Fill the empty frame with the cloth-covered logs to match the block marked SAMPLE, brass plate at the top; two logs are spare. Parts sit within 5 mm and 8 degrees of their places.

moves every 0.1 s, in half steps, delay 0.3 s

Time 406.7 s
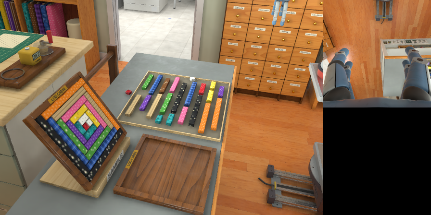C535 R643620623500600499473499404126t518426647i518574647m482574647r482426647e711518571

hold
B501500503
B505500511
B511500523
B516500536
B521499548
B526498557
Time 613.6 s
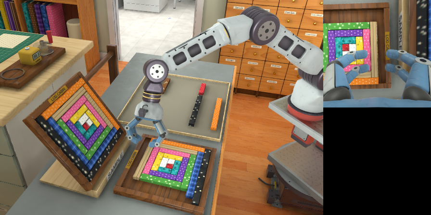C535 R485669443487590458404500529037t518473631i518526630m482526631r482474631e578586498

R508500618
R507500620
R508500618
R508498618498500499500
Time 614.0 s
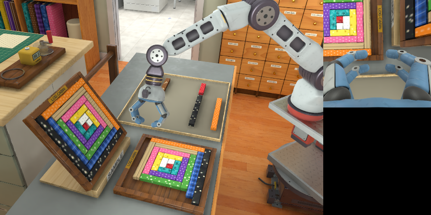C535 R486668468487589456404500528036t518473631i518526631m482526631r482474631e580578510

R508500618
R508502618
R506498618500498500500
R506498618497498501500
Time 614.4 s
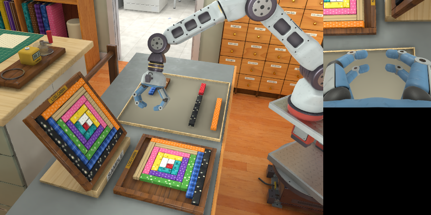C535 R487668495487588455404500528036t518473631i518526631m482526631r482474631e582574525

R506500618
R508500618
R508500618
R508502618498500499500
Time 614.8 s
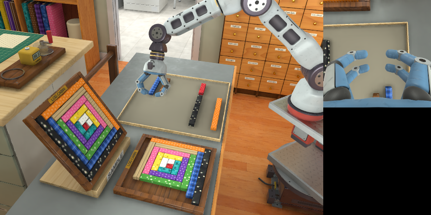C535 R488668516487588454404500527036t518473631i518526631m482526631r482474631e583574534

R507506616
R506512606
R504516589499498502500
R504520559
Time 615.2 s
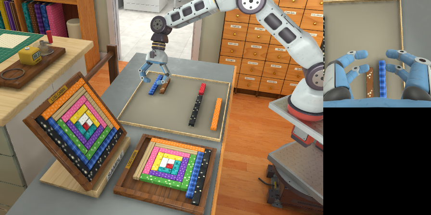C535 R490668540487587453404500527036t518473631i518526631m482526631r482474631e583576546

R503518531500500500500
R501512510
R499506506
hold
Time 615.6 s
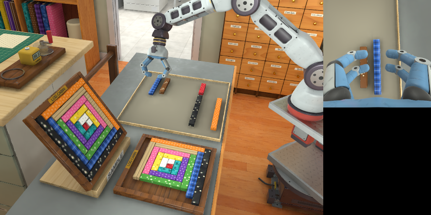C535 R490671556487587452404500526036t518473631i518526631m482526631r482474631e582581556

hold
hold
hold
hold
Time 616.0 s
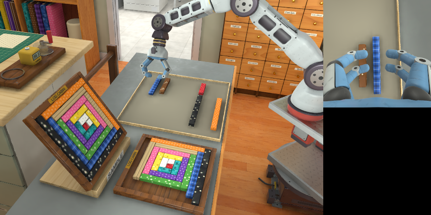C535 R490672557487587452404500527036t518473631i518526631m482526631r482474631e581582557

R504518497t500504500i500496500m500497500r500503500
R504534497497498501500t500505500i500495500m500495500r500505500
R502540496i500495500m500495500r500505500
R501534498500500500500t500503500i500495500m500495500r500505500
R501520498t500502500i500495500m500495500r500505500
R500510500t500502500i500495500m500495500r500505500
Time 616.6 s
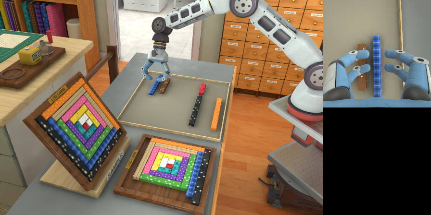C535 R491677557487586451403500526029t518477631i518522631m482523631r482477631e580583557

Rt500503500i500495500m500495500r500505500
Rt500504500i500495500m500495500r500505500
Rt500504500i500495500m500495500r500505500
Rt500504500i500495500m500500499r500500499
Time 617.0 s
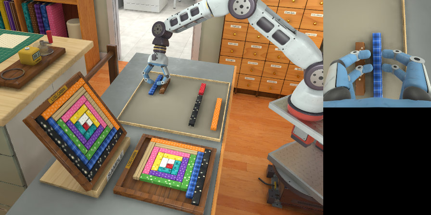C535 R491681556487587452404500526019t518481631i518516631m482517631r482483631e579585558

Rt500504500i500495500m500500499r500500499
Rt500504500i500495500
Rt500504500i500495500
Rt500504500i500495500
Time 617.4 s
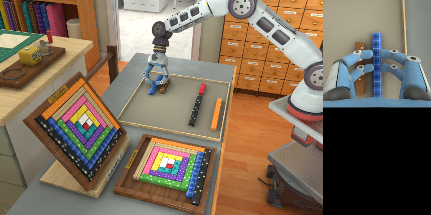C535 R491680556487587452403500526008t518486631i518510631m482516631r482484631e579585558

Rt500504500
Rt500504500
Rt500504499
Rt500505499
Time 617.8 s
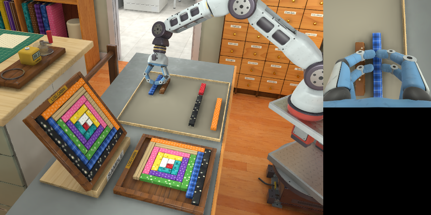C535 R491680556487587452403500526000t518490631i518505631m482516631r482484630e579585558

Rt500501498i500496497m500497499r500503499
Ri500495497
Rt500501498i500494497m500496499r500504499
R500492500
R500480500
R501462487500504500500m500496498r500504498
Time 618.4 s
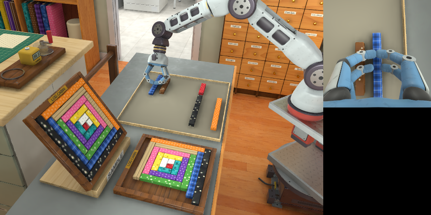C535 R491680556487587452403500526000t518492631i518504631m482516631r482484631e579585558

R499450468500510500500
R499452436500518500500i500496498
R497466409500526500500i500497498
R498480392499532502500t500502499
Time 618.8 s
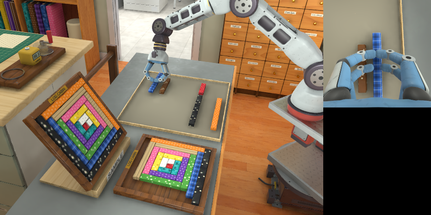C535 R491675555486587452404500528000t518492631i518504631m482516631r482484631e580583557

R498490387499534502500
R498496387500534500500t500501499
R498498387500532500500
R498498387500532500500
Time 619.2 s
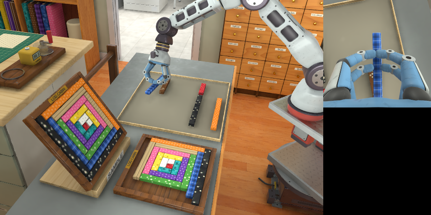C535 R490669536477586455411500546000t518492631i518504631m482516631r482484631e586573547

R498498387499534502500
R498498387499534502500
R498498387500534500500
R499498385500534500500
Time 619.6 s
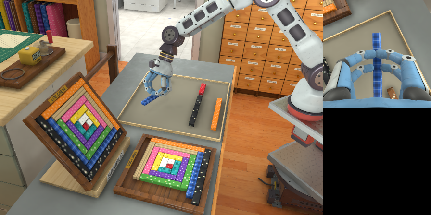C535 R490669513468587462424500565000t518491631i518504631m482516631r482484631e590566534

R499498385499534502500
R499500385499534502500i500498498
R499498385499534502500
R499498385500534500500
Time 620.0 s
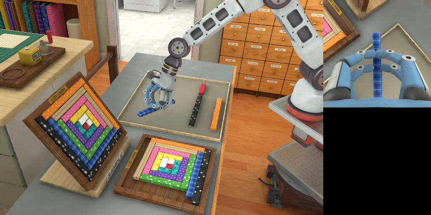C535 R490669488459587472444500583000t518491631i518504631m482516631r482484631e594563517

R499498385498534499500t500501499
R499500385497534501500
R499498385499536502500
R501500386500536500500
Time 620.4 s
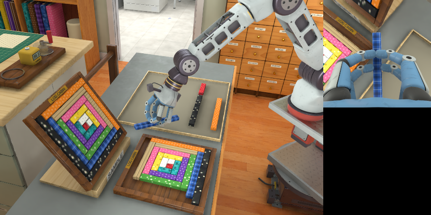C535 R490669468454587482463500593000t518491631i518504630m482516631r482484631e595564507

R499500385500536500500
R501500386499534502500
R501500386499534502500
R501500386500536500500
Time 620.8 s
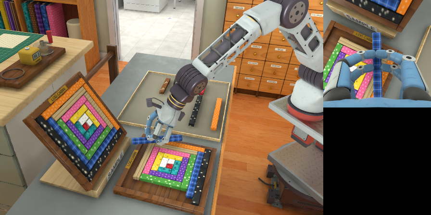C535 R490668445451587493486500599000t518491630i518504630m482516631r482484631e595570492

R501504386500536500500
R501510395499532502500
R500512413499526502500
R499516440500518500500
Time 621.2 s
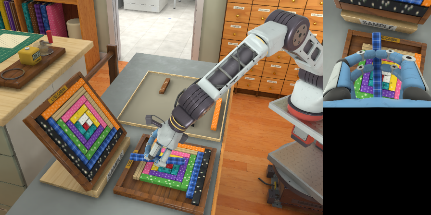C535 R490669419451587507514500599000t518491630i518504630m482516631r482484631e592586472

R500514466500510500500
R501510487
R501506494
hold
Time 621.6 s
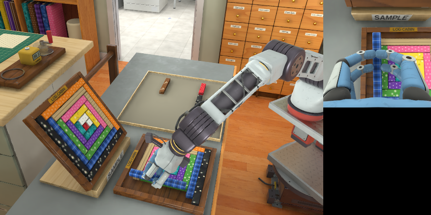C535 R491672406452587514528500596000t518491630i518504630m482516631r482484631e590603461

hold
hold
R498500499
hold
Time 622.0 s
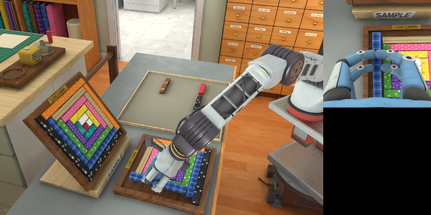C535 R491672405452587514528500596000t518491630i518504630m482516631r482484631e590604460

hold
hold
R498508504497502496500i500497499
R499518506497502494500
R499524506
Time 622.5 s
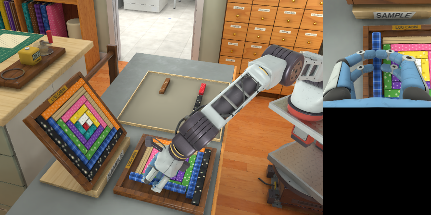C535 R491672405452587514528500596000t518491630i518504630m482516631r482484631e589604460

R501520503499500497500
R503516504
R504510505
R507504504
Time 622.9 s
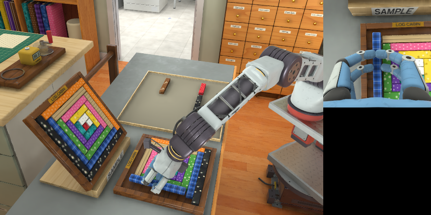C535 R491676406455588513529501596000t518491630i518504630m482516631r482484631e588605461

R507502504
hold
hold
hold
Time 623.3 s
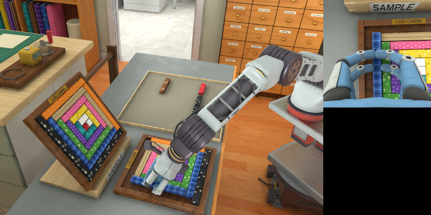C535 R492678407455588513529501596000t518491630i518504630m482516631r482484631e589604461

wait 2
R503502499t500501499i500499498r500504498
Rt500495500i500507500m500501499r500500499
R503500499t500486501i500518501m500507500r500494500
R500494500t500483501i500522501m500511500r500490500
R500486500r500491500
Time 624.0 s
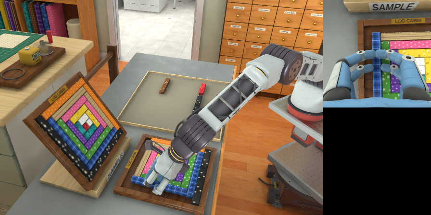C535 R492678407455588513529501596000t518491630i518504630m482515631r482484631e589604461

R503476504503498499500
R513466521503488499500
R527462542501478498500
R540464563498470499500t500501500
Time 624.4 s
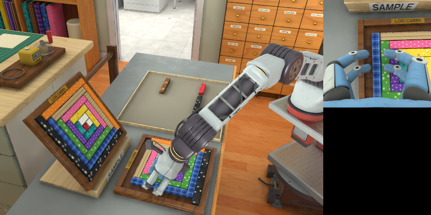C535 R492677407455588513529500596033t518474631i518524631m482524631r482476631e589603462

R549480573499464497500
R552486579501462498500i500499500
R553494577501462498500
R552498579499462497500
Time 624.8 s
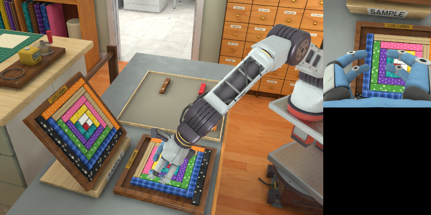C535 R498670416454589506513500599038t518473631i518527631m482526631r482474631e596581473

R553500577499462497500
R552500579501462498500
R553500577501462498500
R552500579501462498500
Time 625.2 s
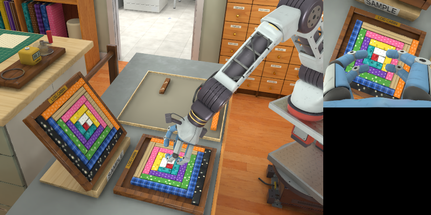C535 R508668432454589494486500599036t518474631i518526631m482526631r482474631e605564486

R552500579501460498500
R552500579501462498500
R552500576502462496500
R553500575502462496500
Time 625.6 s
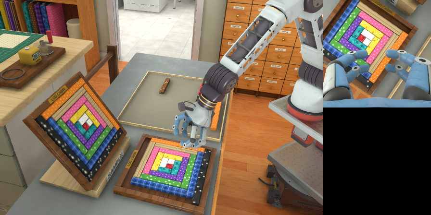C535 R518668445457589483463500593036t518474631i518526631m482526631r482474631e610557496

R553500575501462498500
R553500577501462498500
R555502578503460499500
R557502579503460499500
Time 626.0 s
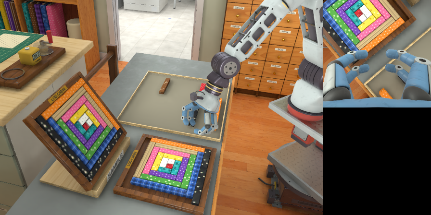C535 R530668463465589472437500578036t518474631i518526631m482526631r482474631e618549510

R557502579502460496500
R556504581502460496500
R557508579501460498500
R552512572501464498500
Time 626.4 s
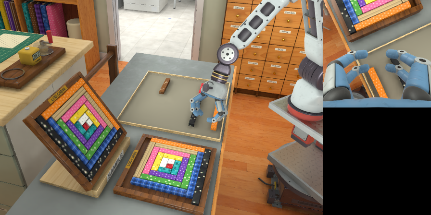C535 R540668476473589465420499561036t518474631i518526631m482526631r482474631e623546517

R543516563501468498500
R530518544503476499500
R518516526501486498500
R509514509
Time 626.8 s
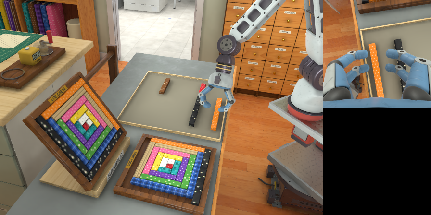C535 R551669492483590459407500537036t518474631i518526631m482526631r482474631e626544524

R504508505
R502504501
hold
hold
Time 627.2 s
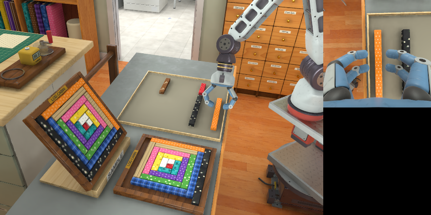C535 R555672499489590457404500526036t518474631i518526631m482526631r482474631e625545527

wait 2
R496516503502500501500t500503500i500497500m500497500r500503500
R493532505t500505500i500495500m500495500r500505500
R495538504i500495500m500495500r500505500
R498530504t500503500i500495500m500495500r500505500
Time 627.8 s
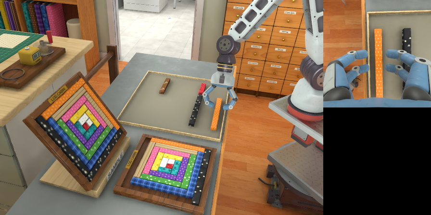C535 R555674499489590458404500526035t518474631i518526631m482526631r482474631e624545527

R500518500t500502500i500495500m500495500r500505500
R500510500t500502500i500495500m500495500r500505500
Rt500503500i500495500m500495500r500505500
Rt500504500i500495500m500495500r500505500
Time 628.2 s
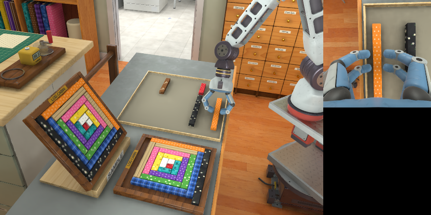C535 R554680500489590458404500527024t518479631i518519631m482520631r482480631e618547527

Rt500504499i500495500m500495500r500505500
Rt500504500i500495500m500499500r500501500
Rt500504500i500495500m500500499r500500499
Rt500504500i500495500
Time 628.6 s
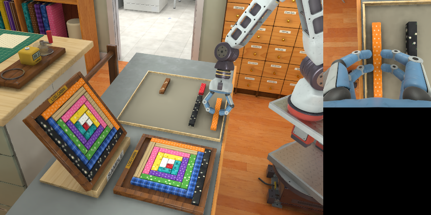C535 R555681500488590458404500526015t518483631i518514631m482516631r482484631e618547527

Rt500504500i500495500
Rt500504500i500495500
Rt500504500
Rt500504500
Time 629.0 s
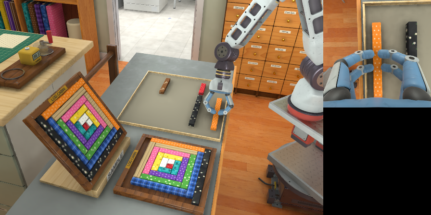C535 R555681500488590458404500526005t518488631i518508631m482516631r482484631e618547527

Rt500504500
Rt500504499
Rt500501498i500496497m500497498r500503498
Ri500495497m500496498r500504498
